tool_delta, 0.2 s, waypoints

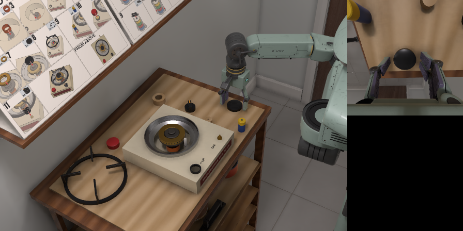R 144 1139 1245, 0 100 0, -82 0 57, 72. Base. Camera 1172, -5 69 72, 100 7 0

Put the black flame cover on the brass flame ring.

R499499504500500500500 B501500500
